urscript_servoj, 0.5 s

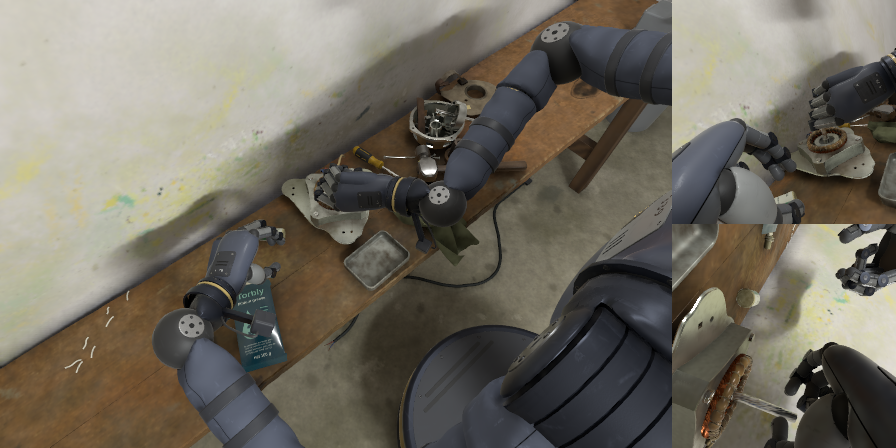R joints 68 10 -112 100 -18 -73 30, 545 77 111, 91 -26 -33, 29 96 5, 12, tips 18 28 107, 17 67 108, 7 44 74, -10 40 66, -21 39 59. L joints 3 38 7 99 98 -69 -43, 483 264 126, 8 -57 -82, -66 58 -47, 27, tips 15 -26 125, 24 -67 126, 6 -67 126, -10 -41 66, -21 -39 60. Torso joints 625. Base. Camera 137 405 783, 41 -33 -85, -66 -75 -3
servoj([1.1892, 0.1732, -1.9479, 1.7504, -0.3160, -1.2795, 0.5311]) # right
rq_move(222) # right
set_thumb([0.018, 0.028, 0.107]) # right
set_index([0.017, 0.067, 0.108]) # right
set_middle([0.007, 0.044, 0.074]) # right
set_ring([-0.010, 0.040, 0.066]) # right
set_little([-0.021, 0.039, 0.059]) # right
servoj([0.0567, 0.6644, 0.1259, 1.7267, 1.7068, -1.2077, -0.7494]) # left
rq_move(184) # left
set_thumb([0.015, -0.026, 0.125]) # left
set_index([0.024, -0.067, 0.126]) # left
set_middle([0.006, -0.067, 0.126]) # left
set_ring([-0.010, -0.041, 0.066]) # left
set_little([-0.021, -0.039, 0.060]) # left
set_torso([0.625])
set_base([0.000, 0.000, 0.0000])

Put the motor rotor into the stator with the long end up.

servoj([1.2542, 0.3035, -1.9611, 2.0867, -0.2945, -1.4646, 0.4724]) # right
set_index([0.018, 0.067, 0.107]) # right
rq_move(185) # left
set_little([-0.021, -0.039, 0.059]) # left
set_base([0.000, 0.000, 0.0003])
